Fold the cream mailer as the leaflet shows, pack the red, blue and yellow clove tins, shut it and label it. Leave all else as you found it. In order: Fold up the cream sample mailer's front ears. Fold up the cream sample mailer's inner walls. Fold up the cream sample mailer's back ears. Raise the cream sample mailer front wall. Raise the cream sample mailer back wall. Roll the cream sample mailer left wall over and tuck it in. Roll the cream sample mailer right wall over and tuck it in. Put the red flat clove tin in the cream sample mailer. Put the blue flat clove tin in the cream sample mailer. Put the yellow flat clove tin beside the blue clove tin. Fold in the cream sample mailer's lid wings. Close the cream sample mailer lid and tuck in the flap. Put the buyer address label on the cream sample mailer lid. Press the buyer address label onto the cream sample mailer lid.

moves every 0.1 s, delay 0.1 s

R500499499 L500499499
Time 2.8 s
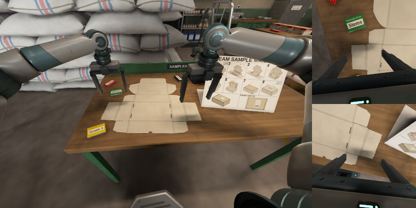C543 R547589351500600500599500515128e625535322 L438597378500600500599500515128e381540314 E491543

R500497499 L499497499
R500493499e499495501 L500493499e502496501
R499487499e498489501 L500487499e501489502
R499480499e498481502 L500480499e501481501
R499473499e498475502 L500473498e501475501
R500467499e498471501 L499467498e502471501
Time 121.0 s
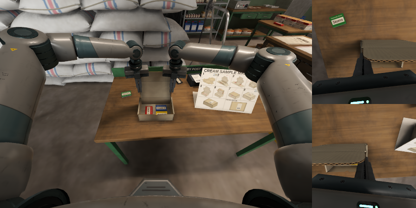C549 R525624384500600506599501483002e596549333 L472624384500600506599499516002e403535334 E500549

R500514477525501500500e521506491 L500514476525499500500
R500516479525501500500 L499516479525500500500
R501517481524501500500 L500518481524500500500
R501518482524500500500 L500518482524500500500
R501519483524500500500 L500520483524499500500e505528507
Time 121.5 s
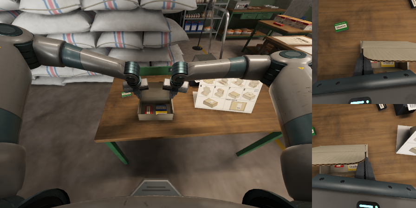C549 R525630375500590544598507484002e606552329 L472630376500590544599493514002e396535332 E500549

R500520484524501500500 L500521484524499500500
R500521486524501500500 L500522486524499500500
R500520488523500499500 L499521487523500500500
R502515491517495495500e494523501 L497516490517505504500
R505508494509491490500 L495509494509509509500
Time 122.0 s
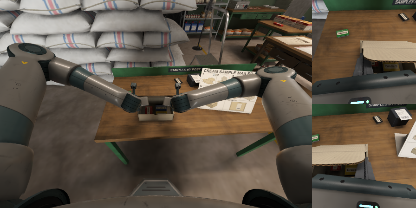C549 R525639370500571571599512488002e605567329 L472639370500570571599489511002e399551335 E500549

R505502497503491490500 L495504497503509510500e500504501
Le497500499
hold
hold
hold
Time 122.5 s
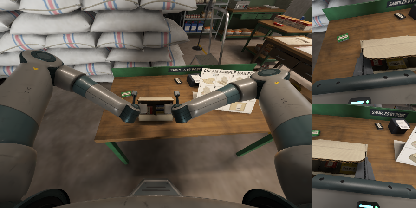C549 R526640369500567575600503497002e604566330 L471640370500567575600497502002e400552335 E500549

hold
hold
hold
hold
R499498499
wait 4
L500499499500500500500
hold
hold
hold
L500499499500500500511
hold
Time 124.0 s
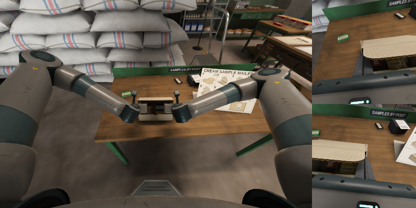C549 R526640369500567574600503497002e604565330 L471640369500567574600497502004e399551335 E500549

hold
hold
L500496496
L500488488498500500500
L496478478494501501500
L486467468488504504500e480457489
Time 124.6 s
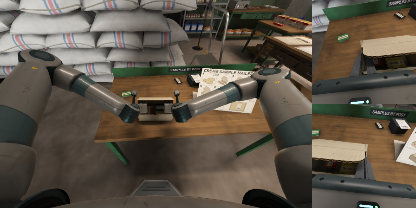C549 R526640369500567574600503497002e604565329 L471638368500567574600497502013e399551335 E500549

L474461466484507507500e469442480
L463460474483511510500e456434469
L462464485484515511500e457438464
R500499499 L471470498486518512500e463453467
L485475507488520511500e474469475
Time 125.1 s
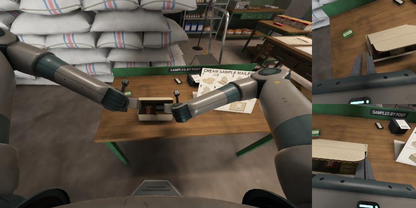C549 R526640369500567574600503497002e604565330 L459623359501582558599509486013e384527324 E500549

L498480514489521511500e490477486
L506483518490521511500
L510484519490522511500
L511485519491522511500
L511485519491522511500
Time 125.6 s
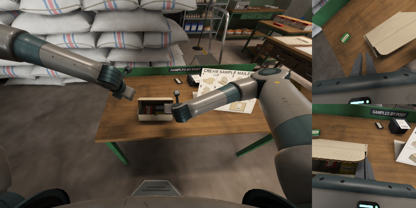C549 R526640369500567574600502497002e604565330 L459617364502589546589519459013e383519320 E500549

L511485518491522511500
L512485517491522510500
L515486515492523510500
L518488512492523509500
L522490509493524508500e525495510
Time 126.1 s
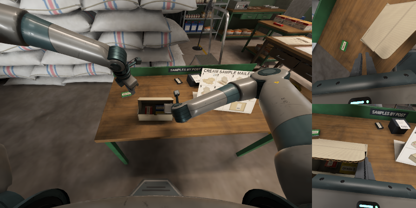C549 R526640369501567574600502497002e604565330 L465612372501594533567524429013e392511322 E500549

L525492506493524507500e525498511
L528493504493525506500e525499511
L529493503493525505500
L528493502493525505540
L528494502494525505540
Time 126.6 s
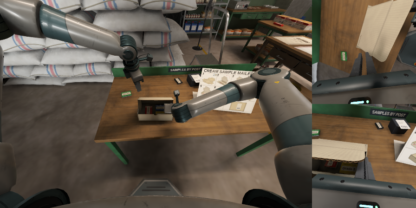C549 R526640369501567574600502497002e604565330 L474609374502597524540521411013e400510325 E500549

L528494502494525506540
L528496502494524506540
L527500502493522505540
L521511501494517504538
L515517500495512502500
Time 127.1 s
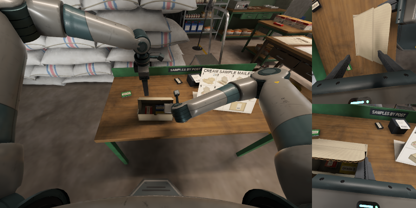C549 R526640369501567574600502497002e604565330 L486608375500599513505513401128e412514331 E500549

L508516499e513513508
R500499499501500500511
hold
hold
hold
